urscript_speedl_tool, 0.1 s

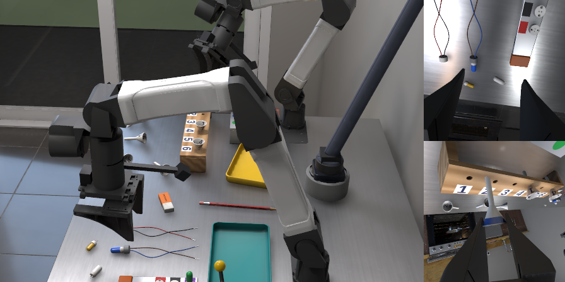R -4 733 1482, -49 71 -50, 62 -12 -78, 29. L -137 734 909, -3 100 4, -11 3 -99, 75. Camera 851, 1 52 85, 100 -1 0

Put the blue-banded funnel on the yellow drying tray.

speedl(in_tool([-0.007, 0.107, 0.020, -0.47, 0.95, -0.11]), a=5) # right
rq_move(168) # right
speedl(in_tool([0.000, 0.000, 0.000, 0.00, 0.00, 0.00]), a=5) # left
rq_move(0) # left
